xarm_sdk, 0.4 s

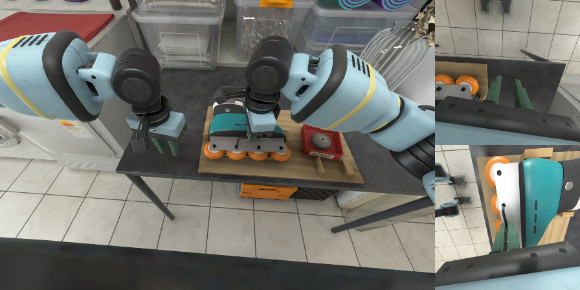R 511 -67 843, 6 -2 -100, 99 15 6, 4. L 458 152 835, -1 -1 -100, 17 98 -1, 26. Base. Camera 215 5 1207, 58 4 -81, 7 -100 0
right.set_servo_cartesian([511.1, -66.7, 842.6, 176.7, 1.6, 98.8])
right.set_gripper_position(30)
left.set_servo_cartesian([457.7, 151.8, 834.9, -179.6, -0.4, 170.0])
left.set_gripper_position(204)
base.move(0.0, 0.0, 0.0)

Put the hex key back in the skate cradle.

right.set_servo_cartesian([506.6, -88.6, 855.0, 177.5, 2.1, 116.9])
right.set_gripper_position(0)
left.set_servo_cartesian([438.4, 151.0, 862.5, -179.5, -0.4, 170.0])
left.set_gripper_position(514)
base.move(-0.1, -0.2, 0.0)
